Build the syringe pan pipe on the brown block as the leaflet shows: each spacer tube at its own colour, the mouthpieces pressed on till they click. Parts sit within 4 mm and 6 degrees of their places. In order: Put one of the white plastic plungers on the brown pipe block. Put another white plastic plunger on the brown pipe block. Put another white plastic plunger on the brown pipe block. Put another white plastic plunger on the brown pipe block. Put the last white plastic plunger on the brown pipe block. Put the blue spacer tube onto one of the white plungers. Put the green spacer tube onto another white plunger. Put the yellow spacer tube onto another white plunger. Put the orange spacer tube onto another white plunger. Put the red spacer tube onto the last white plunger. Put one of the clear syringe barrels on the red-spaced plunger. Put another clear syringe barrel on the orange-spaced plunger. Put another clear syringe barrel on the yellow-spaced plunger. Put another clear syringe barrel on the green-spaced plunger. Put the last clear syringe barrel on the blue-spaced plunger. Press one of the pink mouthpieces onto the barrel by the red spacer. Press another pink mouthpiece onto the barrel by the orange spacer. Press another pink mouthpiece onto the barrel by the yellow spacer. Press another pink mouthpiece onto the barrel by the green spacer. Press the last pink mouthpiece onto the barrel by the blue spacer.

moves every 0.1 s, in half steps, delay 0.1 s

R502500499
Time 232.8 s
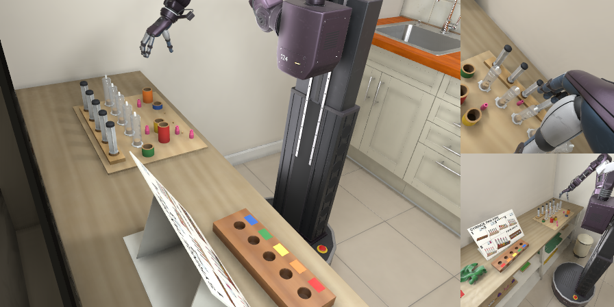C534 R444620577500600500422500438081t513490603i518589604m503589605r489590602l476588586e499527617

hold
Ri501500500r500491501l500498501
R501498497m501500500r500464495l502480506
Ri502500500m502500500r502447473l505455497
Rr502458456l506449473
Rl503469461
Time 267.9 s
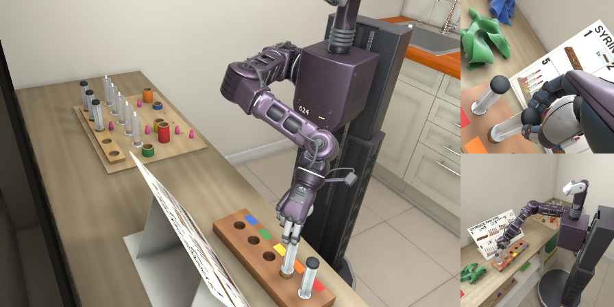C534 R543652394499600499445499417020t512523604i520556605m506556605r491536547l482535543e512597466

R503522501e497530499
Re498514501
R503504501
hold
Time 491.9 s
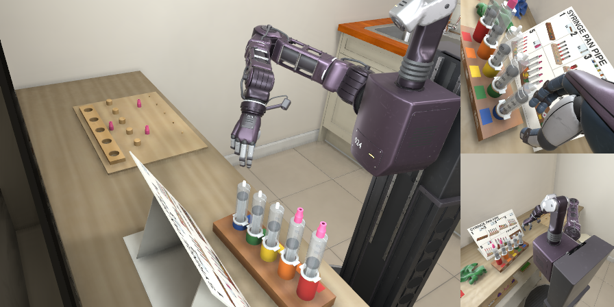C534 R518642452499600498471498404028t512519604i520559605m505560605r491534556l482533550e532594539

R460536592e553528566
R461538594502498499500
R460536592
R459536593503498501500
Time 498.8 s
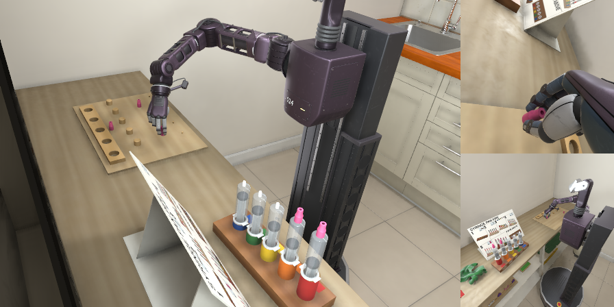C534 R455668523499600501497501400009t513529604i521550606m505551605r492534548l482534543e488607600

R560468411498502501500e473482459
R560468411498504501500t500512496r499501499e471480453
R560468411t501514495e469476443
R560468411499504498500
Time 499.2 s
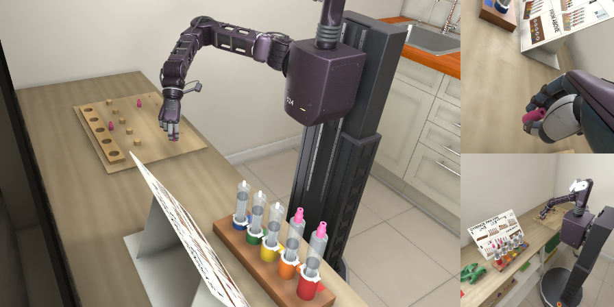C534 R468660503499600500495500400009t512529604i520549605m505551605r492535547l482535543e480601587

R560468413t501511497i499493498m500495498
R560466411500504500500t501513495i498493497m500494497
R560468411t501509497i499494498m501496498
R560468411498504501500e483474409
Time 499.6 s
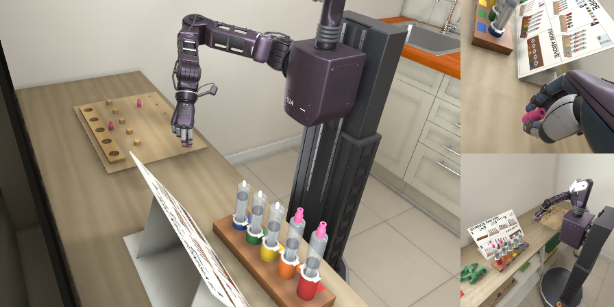C534 R480654484500600501493501400009t512529604i520550605m505551605r491536547l482535543e475597570

R559468414e490470406
R559468414499504498500
R559468414
R559468414500502500500
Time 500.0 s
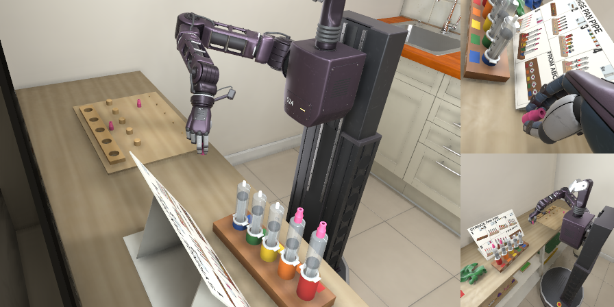C534 R491648469500600501491501400010t512528604i521550605m506551605r491536547l482535543e473592555

R560468413498502501500
R560468413498504501500e525472402
R560468411
R560468413498504501500t502511496m499495498
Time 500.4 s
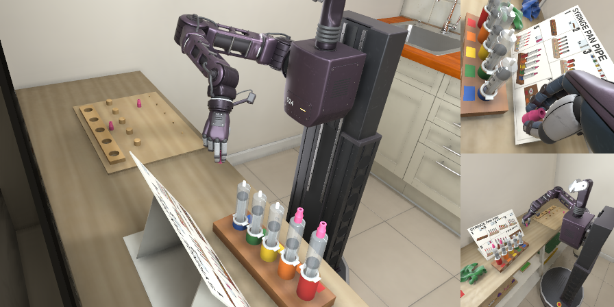C534 R503642451500600501489501401010t512528604i521550605m506551605r491536547l482535543e477587534

R560468413t502513496i498493497m499494498
R559468414500502500500t502514495i498492497
R560466411500502500500
R560468413498504501500e558500418
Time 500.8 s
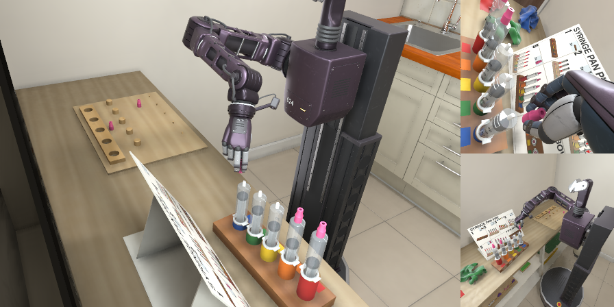C534 R515635432500600501487501401009t513529604i520550605m505551605r491536547l482535543e486584515

R559468414m500494497e563506420
R557472416498502501500
R550484425498502501500
R541500441498502501500
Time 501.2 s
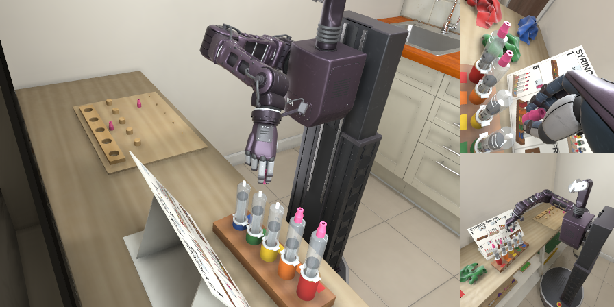C534 R527629414500600501485501401009t513529604i520550605m505551605r491536547l482535543e499584498

R525514464498502501500
R510522486
R499516498t500511496i498493497m500495498
Rt500509498i498494498m500497499
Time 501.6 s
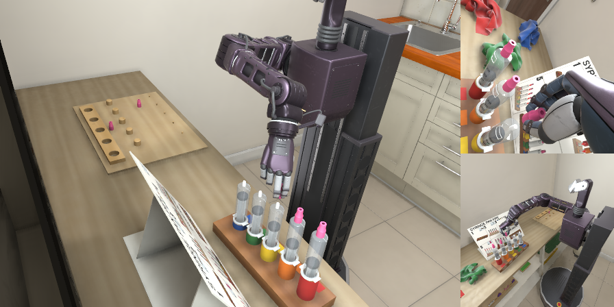C534 R533631406500600501483501401009t513529604i520550605m505551605r491536547l482535543e508587490

R501502502
Rt501510497
hold
hold
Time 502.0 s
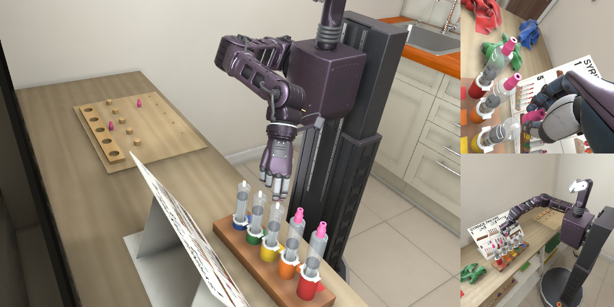C534 R533632406500600500483500401010t513528605i519550605m505551605r491536547l482535543e507588490

hold
R499498503
hold
R501500502
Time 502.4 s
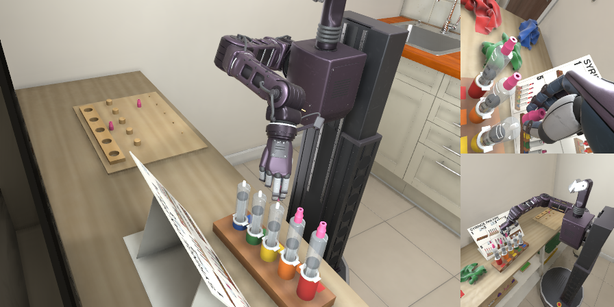C534 R533632406500600500483500401010t513528604i519550605m505551605r491536547l482535543e507587490

hold
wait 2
R508508506499500503500t500512496i499493498m500495498
R512516511497500503500
R512520509i499492497
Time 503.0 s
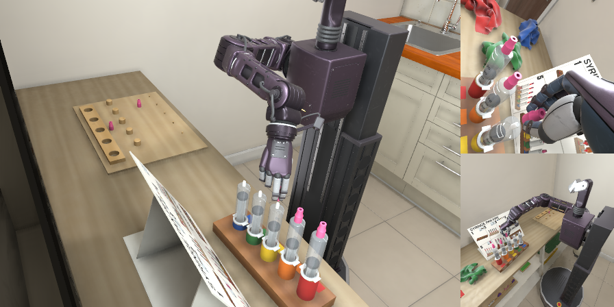C534 R533632406499600500484500401010t513528604i520550605m505551605r491536547l482535543e507588491

R506520506
R503520503t501513496e495520498
R503518501e493526498
R502516499
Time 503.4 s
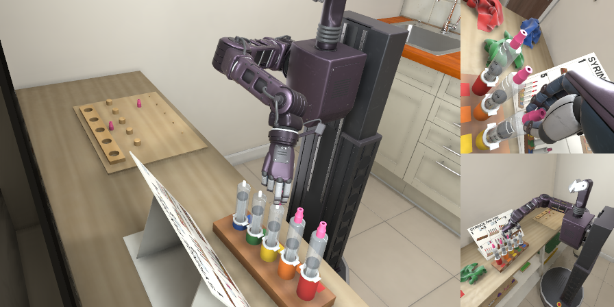C534 R534637408499600499483498401009t512528604i520549605m505551605r491536547l482535543e506590491

R502516499t502515495m500493497
R503516501t502516494i498491497
R503516501t503518493m499492497
hold
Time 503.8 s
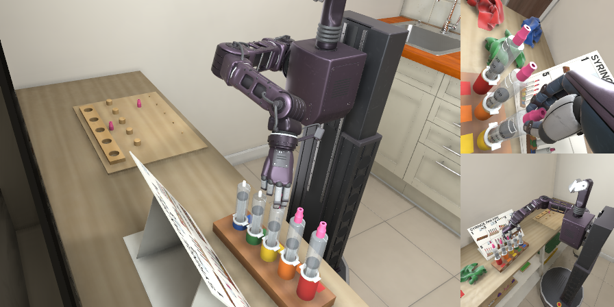C534 R534639407499600498483498401009t512529604i520549605m506551605r491536547l482535543e505593490

Ri498490496
Rm500491496
hold
hold
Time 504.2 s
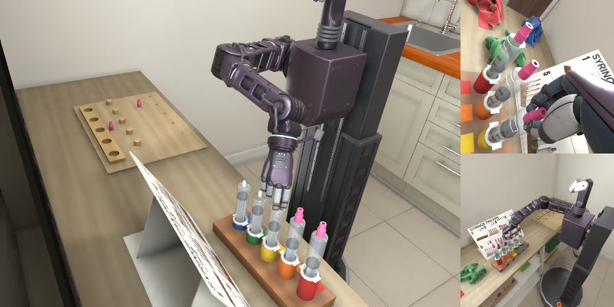C534 R534640407499600498483498401008t513529604i520549605m505551605r491536547l482535543e505593490

Rt501509497i499495498m500496498
Rt500501500i500500501m499500500
R503502501t500498500i500502500m500502500
R503498501t500496500i500504500m500504500
R500484500t500492500i500509499m500508500r500500501l500500501
R500466500t500492500i500509500m500508501r501497503l500500503
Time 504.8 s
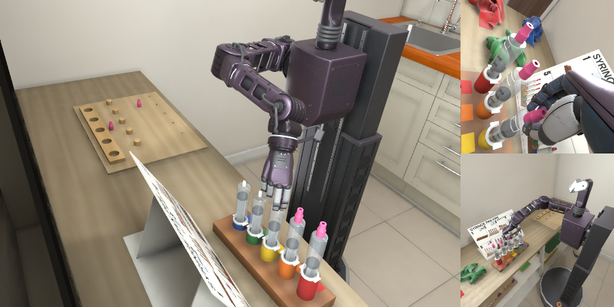C534 R534640408499600499484499401015t512526604i520553605m505554604r491536547l482535543e505593490

R498442505t500495500i500505500m500504501r500498505l500499503
R492428513500502500500r500499503l501498505
R473440533500514500500r500500502l501498503
R457466553500526500500r500500502l501499502e465462544
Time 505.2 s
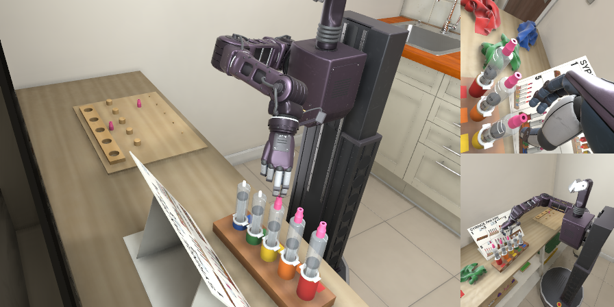C534 R532627410499600499480499402028t512519604i520560605m505560605r492534552l482533548e503586494

R442494569500534500500l500500501
R434516578500536500500r500500502l500500502
R429526582500538500500r500500502e448490563
R429528582500538500500e460470567
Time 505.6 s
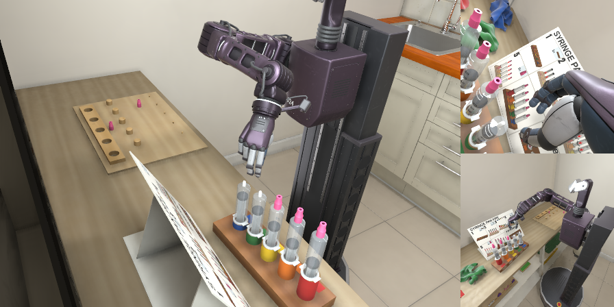C534 R518628426498600498456498410028t512519604i520560605m505560605r492533554l482533550e493582506

R431526582502538499500r500500501e475452566
R430526584502538499500e478458565
R431526582502538499500e483464561
R431526582502538499500e483476559
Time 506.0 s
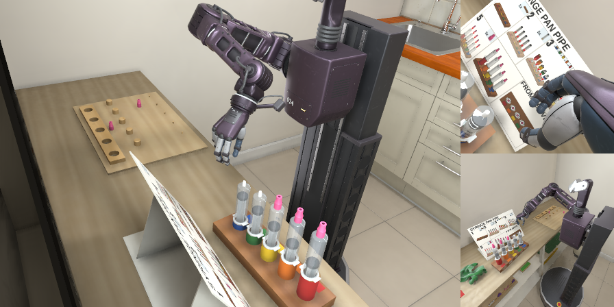C534 R505633441499600498436498423028t512519604i520560605m505560605r492533555l482533550e488575516

R429526582503538501500e485478558
R429526582503538501500e488480555
R431526580500538500500e488488555
R431526580500538500500e493484553
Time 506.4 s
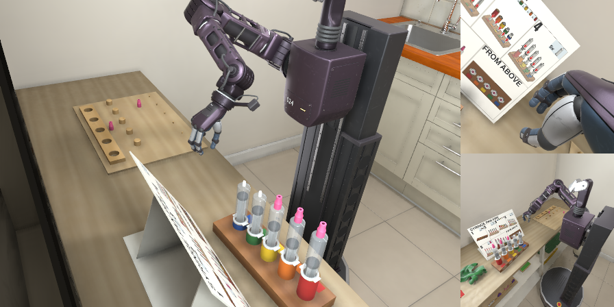C534 R490639458499600499418498443028t512519604i520560605m505560605r492533555l482533550e485571529

R431526582502538499500e493490551
R433524581503538501500e487502553
R431526580501538502500e481514555
R431526580500536500500e483518555
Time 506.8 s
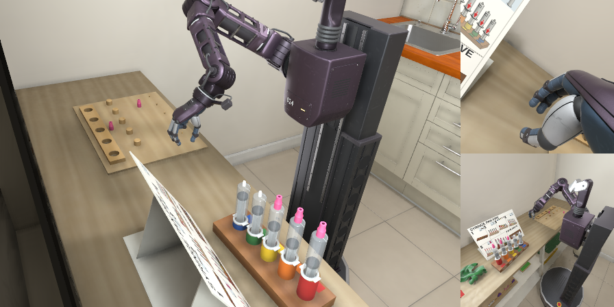C534 R475644475499600499405498468028t512519604i520560605m505560605r492533555l482533550e483570540

R432526579502536499500e486520556
R433526581502538499500e489522553
R432524579500538500500e491522552
R432524579501538502500e492522549
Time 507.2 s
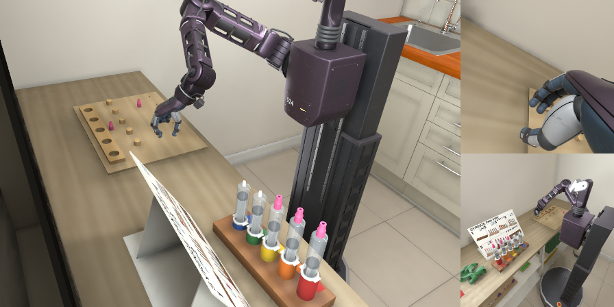C534 R460650492499600500400499494028t512519604i520560605m505560605r492533555l482533550e479574552

R431526580501538502500e493524547
R431524580500538500500e494524544
R431524582500538500500e494532544
R433526581502536499500e495536540
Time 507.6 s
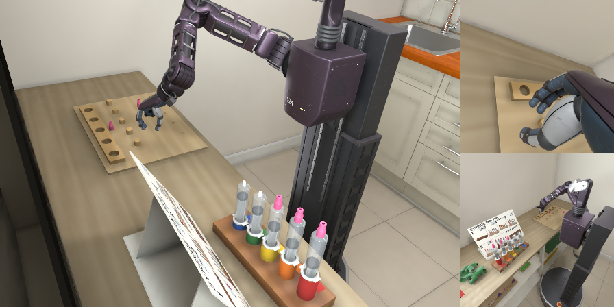C534 R445655509500600499402500522028t512519604i520560605m505560605r492533555l482533550e478579562

R431526580503536501500e497532533
R431524580501538502500e496530525
R432524579501538502500e497526520
R433524581500538500500e496526512
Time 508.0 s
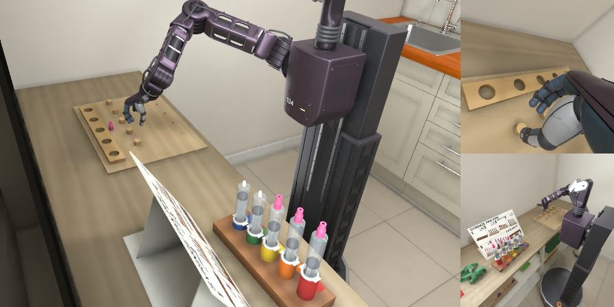C534 R430661525500600500412500547028t512519604i520560605m505560605r492533555l482533550e477586569

R431524582500538500500e496526506
R431524580501536502500e494532500
R432524577501536502500e491548499
R434524576501536502500
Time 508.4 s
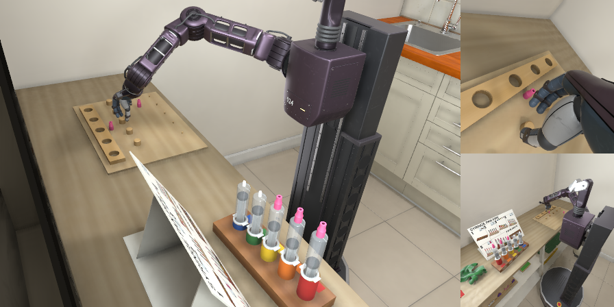C534 R413667545500600500430500571028t512519604i520560605m505560605r492533555l482533550e475594571

R441522572501534502500
R449518558501528502500
R463512540501520502500
R477506525501514502500
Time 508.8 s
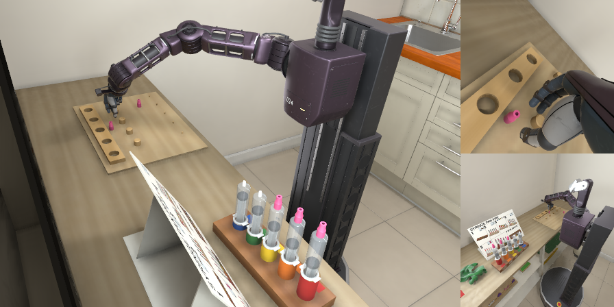C534 R402671557500600500445500584028t512519604i520560605m505560605r492533555l482533550e473602567

R489502510
hold
R502498499
hold
hold
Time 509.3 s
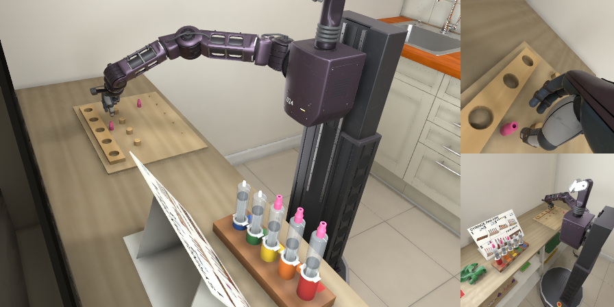C534 R400672559500600500449500586028t512519604i520560605m505560605r492533555l482533550e473605564

hold
hold
R503496497
R505496496
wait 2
R502498499
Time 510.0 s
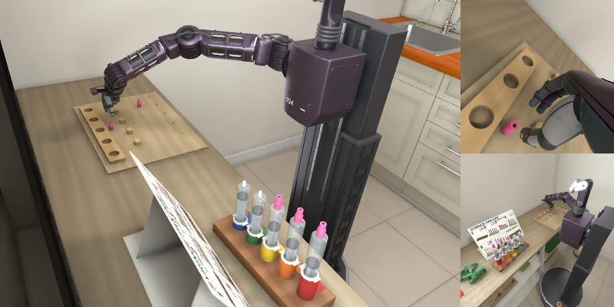C534 R400672559500600500449500586028t512519604i520560605m505560605r492533555l482533550e473605564

hold
R503506497t500502500i500499500m500498499
R502518495t501507499i500497500m500496499r500501499l500500499
R500532494t500502500i500499500m500499500r500501500
R499542492t501506499i500496499m500497499r500500499
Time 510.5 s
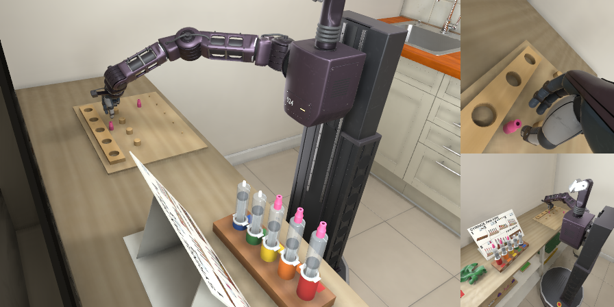C534 R400675558500600500449500586021t513523604i520558605m505557605r492534554l482533550e472608562

R502546493t500498501i500499500m501501501r500500501l500500501
R503544497i500500501
R503532501t500502501i500497501m500496501
R502520499t500504500i500495500
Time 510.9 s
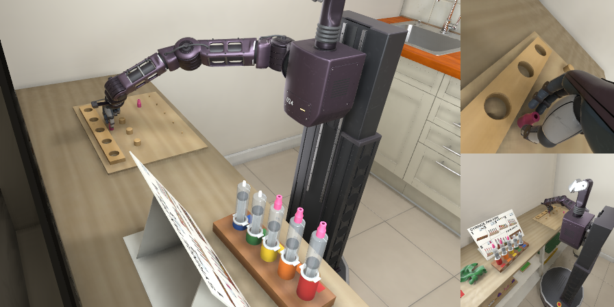C534 R400684558500600500449500586022t513522604i520557606m506557606r492534555l482533550e472613559

R504508499t500505500i500493500m500494500
Rt500505500i500494500m500494500
Rt500502500i500494500m500494500
Rt500503499i500497499m500498499
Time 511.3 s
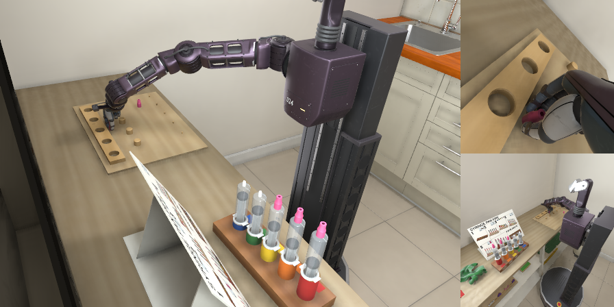C534 R400686557500600500449500586012t513526605i520550606m505551606r492534555l482533551e473616558

Rt500509497i499496498m500496497r500500499l501500499
R502496499t501516494i499495497m500495496r500500497l501500498
R502484499t501517494i498494497m499493496
R507468495t501513496i499495498m499493497l501500498
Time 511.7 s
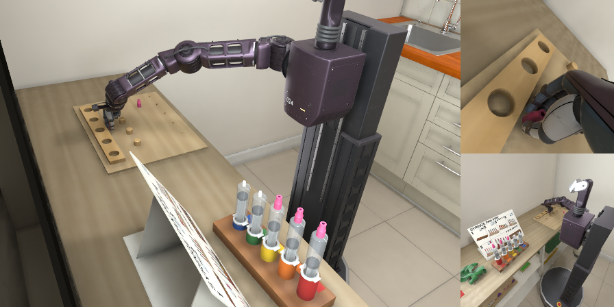C534 R400685557500600500449500586009t513528604i520549605m506551605r492534554l482533549e473616558

R519458483500492500500t500509498i499496499m500493498r500500498l500500498
R534456465500482500500m500494498r500500498
R553462447500472500500t500510497i499495499r500500498l500500498
R565468432500466500500t501512496m500493497r500500498
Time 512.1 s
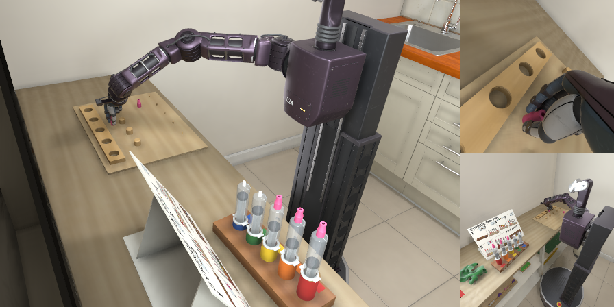C534 R404678553499600500442499581009t513528605i520549605m505551606r492534551l482533547e473608564

R571472426499464498500t501514495i499494498m500492496r500500498l500501498
R571472424499462498500t501514495r500500498e507466521
R571472424499462498500r500501498l500501498e507468513
R571474424500462500500e506470504
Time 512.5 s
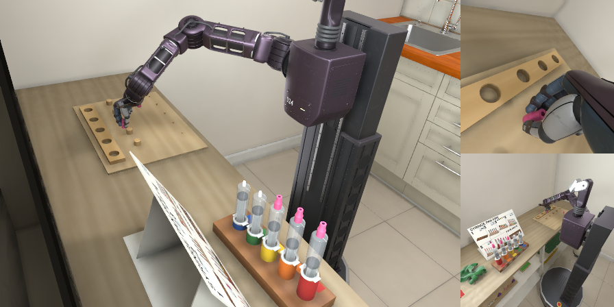C534 R418672538499600500422499563009t513528604i520548605m506551605r492534549l482534545e475599571

R571474424500462500500
R570472422499462498500
R570472422499462498500r499501499l500501499
R570474422499462498500
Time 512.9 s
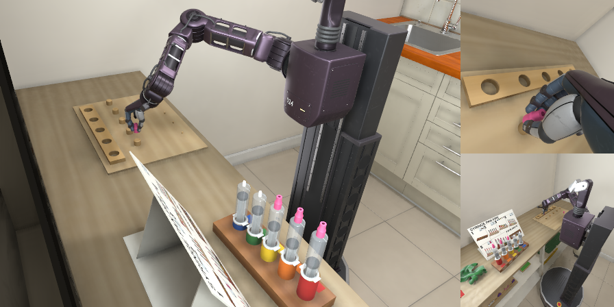C534 R433666522499600500408499540009t513528604i520548605m506551605r492535548l482534544e475594571

R571474424499462498500e498478477
R569474425499462498500e499474473
R569474425500462500500t501512496i499495498m499493497r500501500e499476466
R570474427500462500500t501513496m499492497e500480464
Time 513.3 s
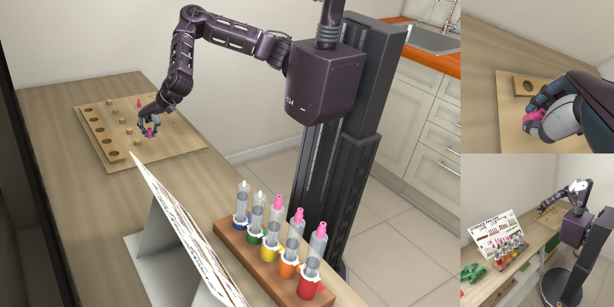C534 R447661507500600500401500513009t513528604i520548605m506551605r491535547l482535543e475589566

R571472424500462500500t500509497i499496499m500494498e502476457
R571472424499462498500e507460449
R569474425499462498500e510458444
R570474427500462500500t500511497m499493497
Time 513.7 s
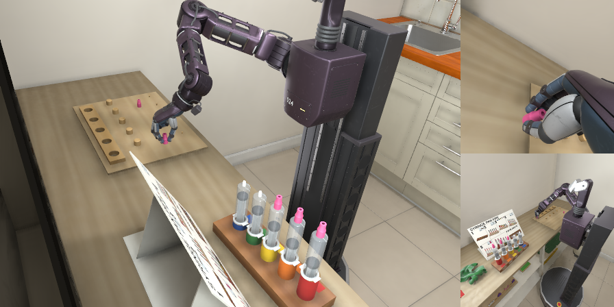C534 R463655489500600500402500482009t513528604i520548606m506551606r491536547l482535543e476581554

R570474427500462500500t501510497
R571474424500462500500
R569474425500464500500t501511496i499496498e514480444
R570474427499464498500t500510497m500494497e517478447
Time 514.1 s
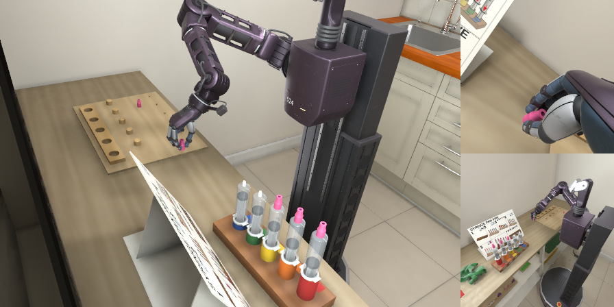C534 R476650476500600500409500460009t513528604i520548606m505551606r491536547l482535543e478578545

R570472427499462498500e518482449
R571472424500462500500e519486447
R571472424500462500500
R571474424500462500500
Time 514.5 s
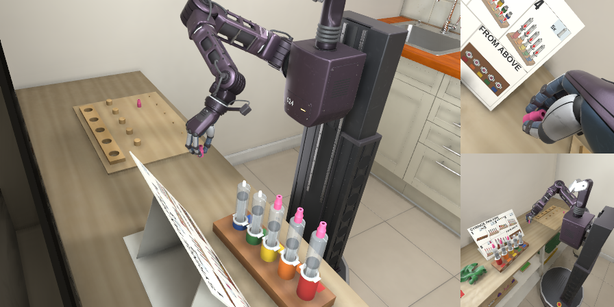C534 R490645460500600500422500437009t513528604i520548605m505551605r491536547l482535543e482574534

R569474425498462501500t500512496
R569474425497462499500t500513495i499495498m500493497
R570474427499462498500t501515495i499494498m500492497
R568474429500464500500t501514495
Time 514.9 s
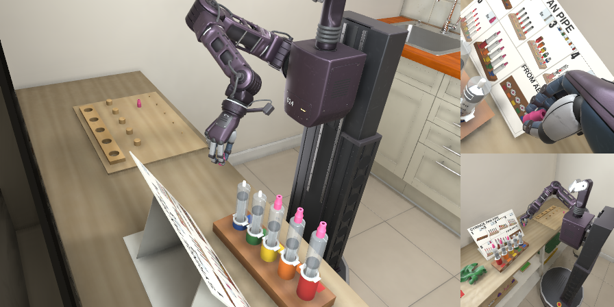C534 R504639445500600500443500418009t513528604i520548605m505551605r491536547l482535543e486573522

R561476434498466501500t501511496i499496499m500492497
R554480443498472501500t501513495i498495498m500491496
R540486458499480498500i498494498
R525490474499486498500t500511496i499495498m500492496
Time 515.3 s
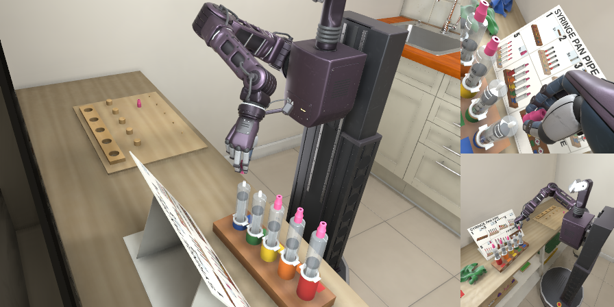C534 R517635432500600500463500407009t513528604i520548605m505551606r491536547l482535543e492574512

R513494489t500509497i499496499m499494497
R506498498
Ri499497499
R502500499
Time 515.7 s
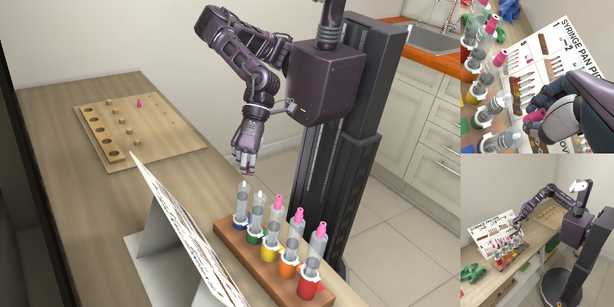C534 R519634430501600500467500406009t513528604i520548605m505551605r491536547l482535543e493575510

hold
B500504500
B501515500
B502527500
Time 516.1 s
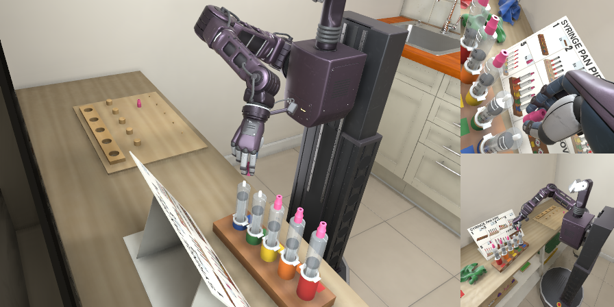C534 R519634429501600500467500406009t513528604i520549605m505551605r491536547l482535543e494575509

R506502492501500502500 B502531500
B501524500
R499498504
hold
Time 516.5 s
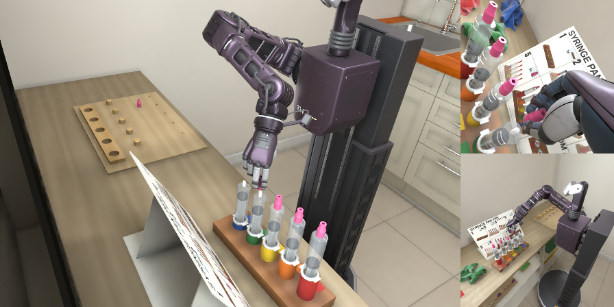C534 R525634417500600500467500406009t513528604i520549605m505551605r491536547l482535543e499575499

hold
hold
hold
hold
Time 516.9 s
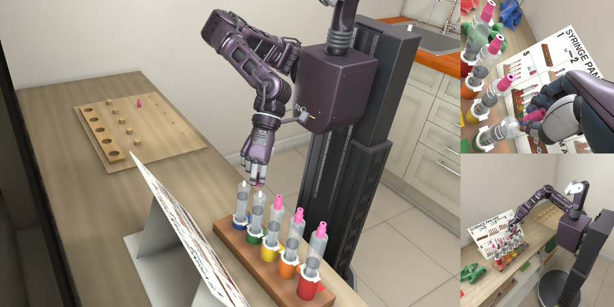C534 R524634419500600500467500406009t513528604i520549605m505551605r491536547l482535543e499575499

hold
hold
R506510506496500501500t499511497i499495499m500493498
R512522509492500503500t499512496i499495498m500493497
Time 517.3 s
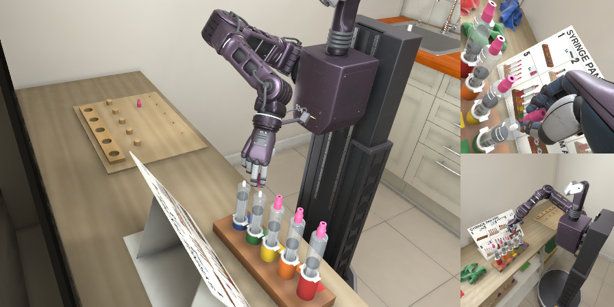C534 R525635419500600499467499406009t513528604i520549605m505551605r491536547l482535543e499575499

R511526507492500503500m500492497
R508522504t501513496
R505520502498500501500
R503520501m500492496
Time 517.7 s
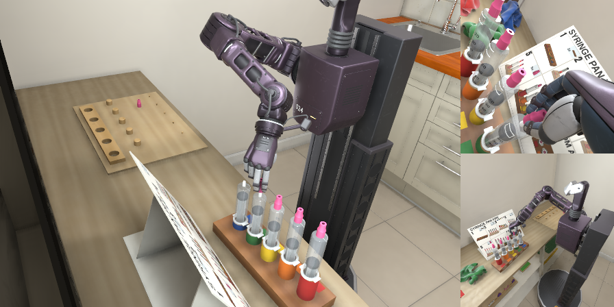C534 R526639420499600495467495406009t512528604i520548605m505551606r491536547l482535543e498577499

R502518499
R502518499m500491496
R502516499t501515495i499494498
R500516500t501517494i499493498m500490496
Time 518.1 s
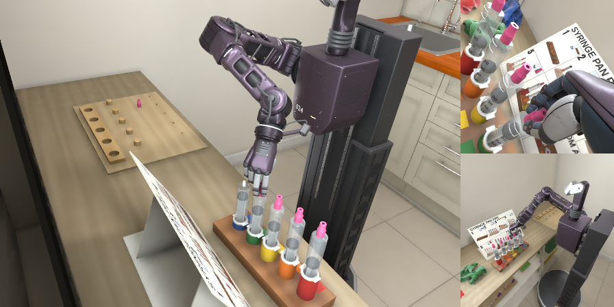C534 R526642420499600495467494406008t512528604i520548605m505551605r491536547l482535543e497579498

R500514500t502518493m500489495
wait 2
R503506501t501513495i499495498m499492496
R502504499t500504499i500498499m500497499
R502502499t500499500i500501500m500501500
